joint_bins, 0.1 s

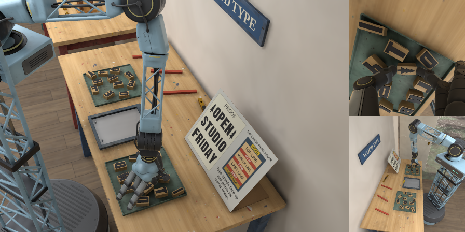R joints 65 74 -21 106 81 18 43, 114 -553 896, -4 1 -100, -97 25 4, 48, tips 0 -37 176, 30 120 161, 0 34 178, -30 120 161. Torso joints 861. Base. Camera -603 -1003 2139, 64 31 -71, 49 -87 5

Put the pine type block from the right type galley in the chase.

128 128 128 128 128 128 128 55 128 128 128 128 126 129 128 128 128 128 126 129 128 128 128 128
